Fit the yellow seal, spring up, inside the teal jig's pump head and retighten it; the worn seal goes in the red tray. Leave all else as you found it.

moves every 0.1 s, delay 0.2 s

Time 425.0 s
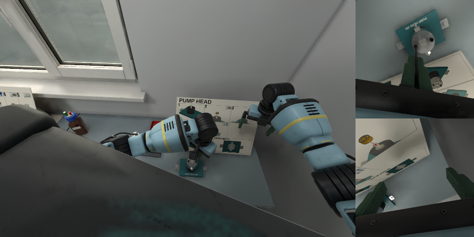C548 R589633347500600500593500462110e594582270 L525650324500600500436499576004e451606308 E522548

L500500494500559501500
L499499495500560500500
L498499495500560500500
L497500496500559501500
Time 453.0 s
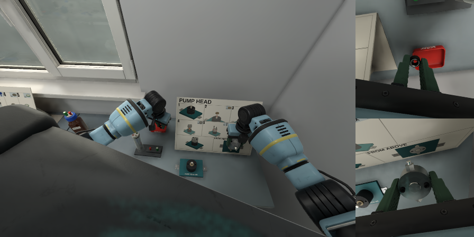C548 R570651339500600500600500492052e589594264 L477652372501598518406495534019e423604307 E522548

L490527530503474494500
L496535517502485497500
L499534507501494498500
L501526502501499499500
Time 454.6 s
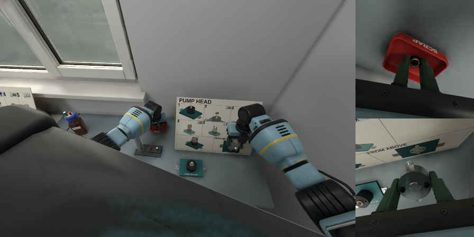C548 R570651339500600500600500492052e589594264 L471678388501597524402506481019e437606308 E522548

hold
hold
L500497500
L500486500
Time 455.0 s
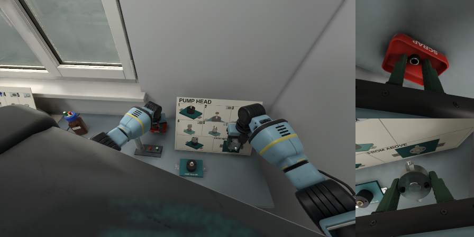C548 R570651339500600500600500492052e589594264 L471678388502597524402506481029e438606308 E522548

L499474499e486497501
L497465499
L495462499499501500511
L489460498499504501500
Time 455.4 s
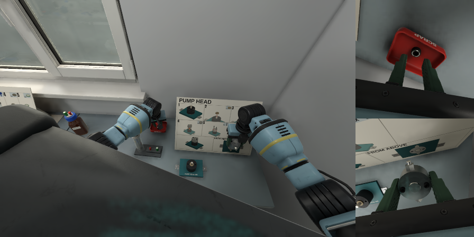C548 R570651339500600500600500492052e589594264 L471670388502597525402506481029e435606308 E522548

L480461496499507502500
L464473493497511503500
L451486490496516504500
L444496487495519504500
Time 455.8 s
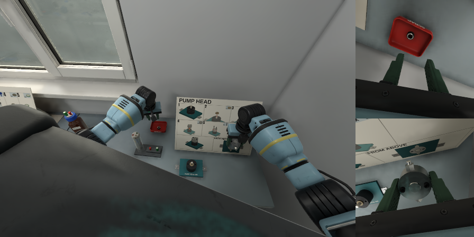C548 R570651339500600500600500492052e589594264 L464654387501597523401504489040e426604309 E522548

L443499484495521504500
L447500475495523504500
L454500464494524504500
L467501453494525503500
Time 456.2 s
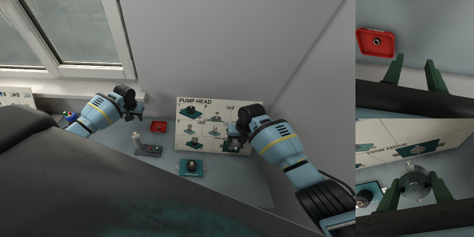C548 R570651339500600500600500492052e589594264 L441652381501599516402498518040e408599304 E522548

L480501446494524503500
L492501441495522503500e462479473
L500502440495520502500
L504508443495518501500
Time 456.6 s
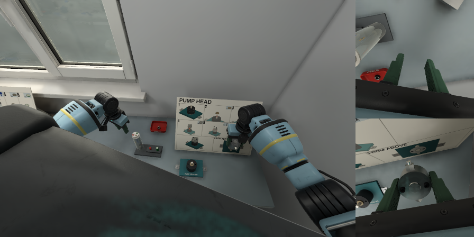C548 R570651339500600500600500492052e589594264 L428652357500600507417496556040e384590290 E522548

L504517450495516500500
L503529466497511500500
L502536481498506500500
L501534492499503500500
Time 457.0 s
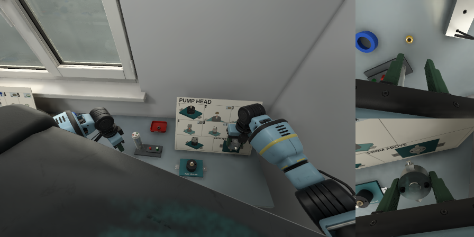C548 R570651339500600500600500492052e589594265 L429659336500600501432499573040e377586283 E522548

L500527497
L500515499
hold
L500500501
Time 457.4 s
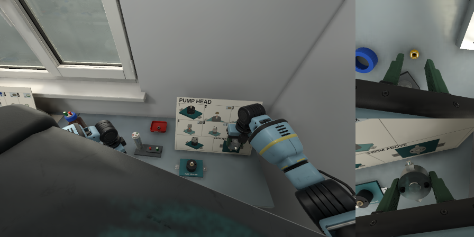C548 R570651339500600500600500492052e589594264 L429670334500600500434500575040e379591281 E522548

L500500500
L500502500
L501510501
L503519503500500500496
L502522503
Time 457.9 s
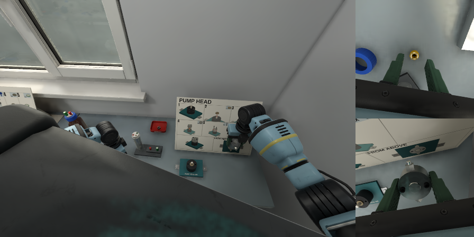C548 R570651339500600500600500492052e589594265 L430671334500600500434500575040e380592280 E522548

L501519502
L500511500
hold
L500500500
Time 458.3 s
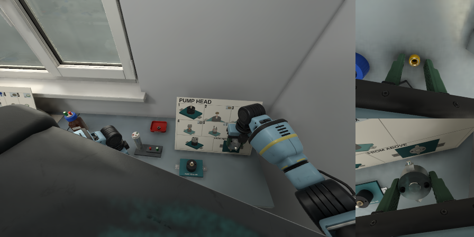C548 R570651339500600500600500492052e589594264 L430680335500600500434500575036e384597280 E522548

L500500500500500500464
hold
hold
hold
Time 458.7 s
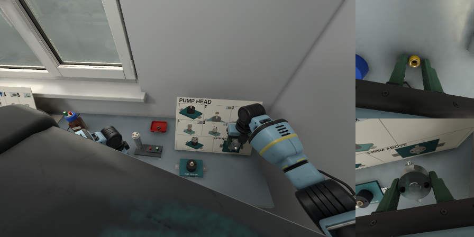C548 R570651339500600500600500492052e589594264 L430680335500600500434500575021e384597280 E522548

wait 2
L500487500
L501473500
L502464499
L504461498
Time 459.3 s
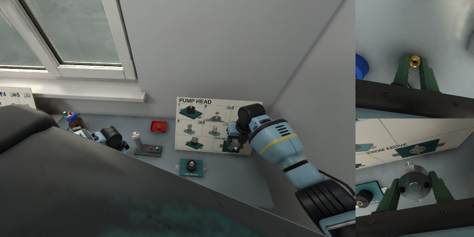C548 R570651339500600500600500492052e589594264 L430678335500600500434500575019e383596280 E522548

L509458499
L517460498
L531469496
L544481494
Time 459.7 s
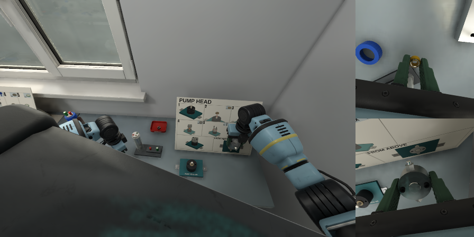C548 R570651339500600500600500492052e589594265 L433661335500600500434500575019e379589283 E522548

L553491493
L557497493
L559500493
L559500493500499499500
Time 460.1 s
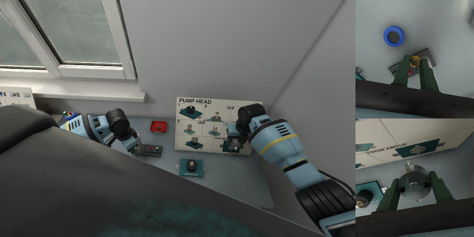C548 R570651339500600500600500492052e589594265 L450652332499600500434500575019e387596288 E522548

L558499493
L558499492
L558500492
L558500492
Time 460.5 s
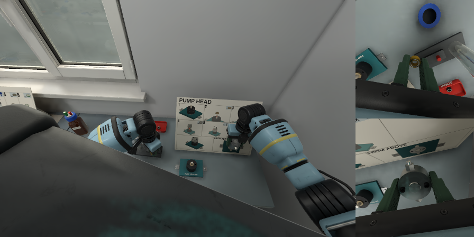C548 R570651339500600500600500492052e589594264 L475652329500600500434500575019e408608294 E522548

L557500492
L556501492
L551508493
L543515494
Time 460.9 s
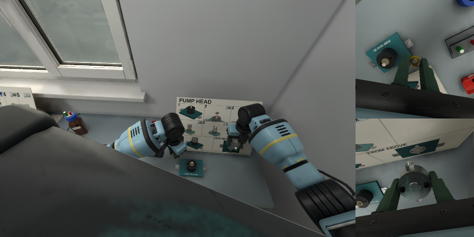C548 R570651339500600500600500492052e589594264 L500652326500600500434500575019e430613298 E522548

L527521497
L511522499
L502514500
L500505499
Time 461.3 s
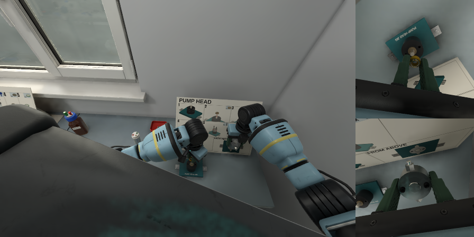C548 R570651339500600500600500492052e589594265 L518658323500600500434500575019e447614298 E522548

hold
hold
L499505499500501500500
L499510498
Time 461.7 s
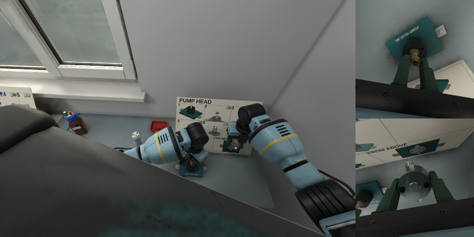C548 R570651339500600500600500492052e589594264 L519662323500600500434500575019e447615297 E522548

L499512498
L500510499
L500510499
L500509499
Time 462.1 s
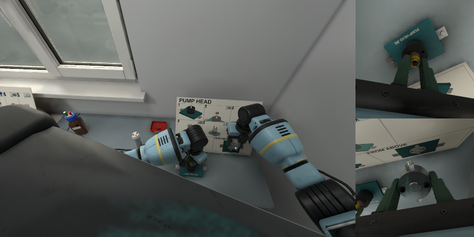C548 R570651339500600500600500492052e589594264 L519665323500600500434500575019e447616296 E522548

L500506499
hold
hold
L500501499500500500515
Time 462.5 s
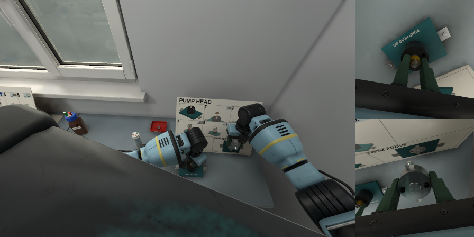C548 R570651339500600500600500492052e589594265 L519668323500600500434500575019e447616295 E522548

hold
hold
hold
hold
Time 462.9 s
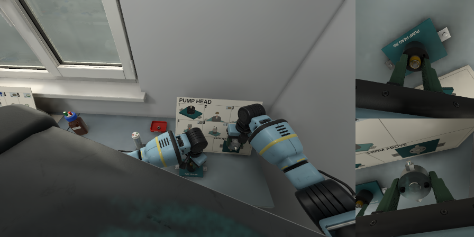C548 R570651339500600500600500492052e589594264 L519669323500600500434500575034e447616295 E522548

hold
L500498500
L499486500
R498499499 L497473501500501500503
R487498496 L489465501500504500500
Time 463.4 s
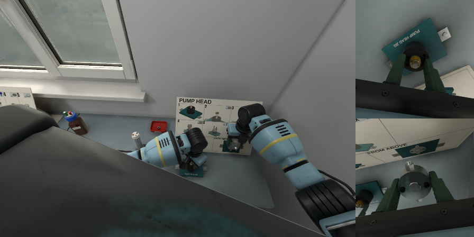C548 R570651339500600500600500492052e589594264 L519668323500600500434500575034e447616295 E522548

R474499492 L477465502500508501500
R463499488e492508498 L460475503500514501500
R459499487 L446487504501519501500
R457499486 L439496504501521501500
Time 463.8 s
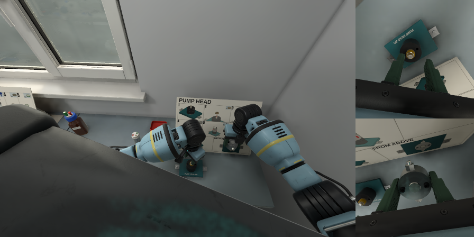C548 R564651338500600500600500492052e587596264 L514655323500600500439500579037e442614299 E522548

R457499486 L439497505500522501500
R457499486 L438498505500522502500
R457499486 L438498505500522502500
R457499486 L438498505500522501500
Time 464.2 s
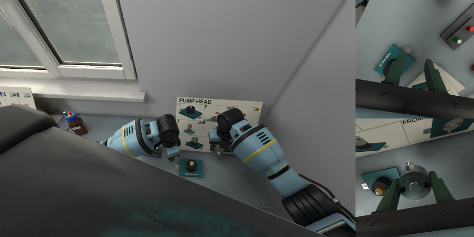C548 R547651332500600500600500492052e582600263 L489651325499600502466498594037e418608300 E522548

R458501486 L438498505500522501500
R462508487 L439498505500522502500
R469516489 L439498506500522502500
R481520494 L439498509500522502500
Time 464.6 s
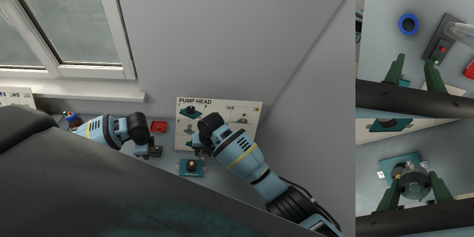C548 R528651326500600500600500492052e572603263 L463650327498600502498498600037e393594296 E522548

R492519498 L439497512500522502500
R498511499 L440497516500522501500
R500503499 L442497518500522501500
L443498520500521502500
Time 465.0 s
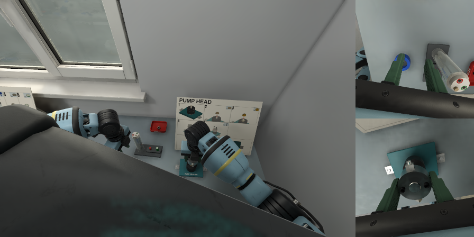C548 R519659323500600500600500492052e566606261 L436649331497600503531498595037e375572291 E522548

L446500520500520502500
L458503516500516501500
L473506511500511501500
L487505505
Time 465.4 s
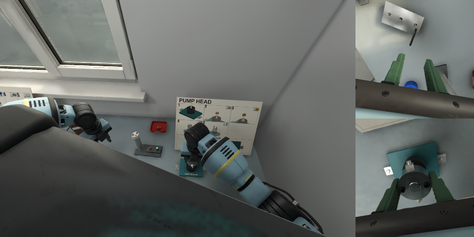C548 R519660322500600500600500492052e565606261 L409648341496600505561499579037e368552288 E522548

hold
L500500500
hold
R500500500 L500503500500501500487
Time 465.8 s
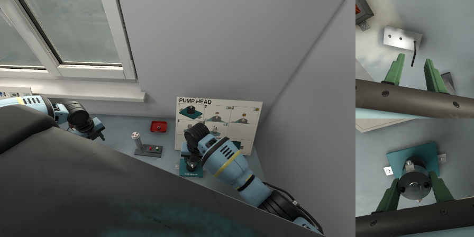C548 R519660322500600500600500492052e565606261 L404649342496600505566499575037e368552288 E522548

R499505500 L500514501499501501500
R499511499 L500525501
R499513499 L500532502
R500511500 L499534501
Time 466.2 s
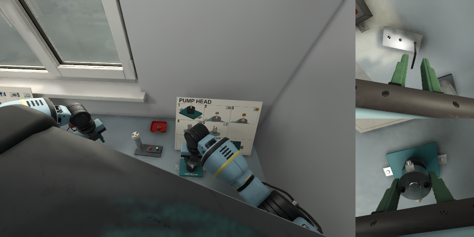C548 R518663322500600500600500492052e565606260 L404655343495600504567500575024e369558289 E522548

R500506500 L499531500
L499524501
L499513501
hold
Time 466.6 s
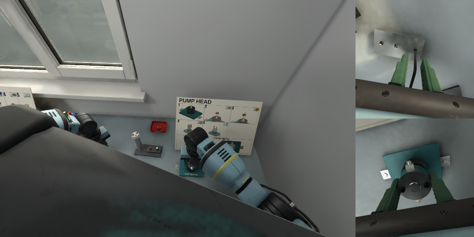C548 R519667322500600500600500492052e564607260 L404667343495600504567501575024e371567289 E522548

hold
L500500499500500500476
hold
hold
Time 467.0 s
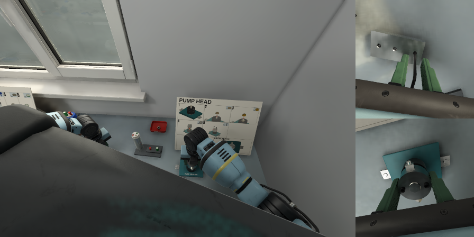C548 R518667322500600500600500492052e564607260 L404669343495600504567500575024e372570289 E522548

hold
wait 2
R500500500
R500501501
R500501500
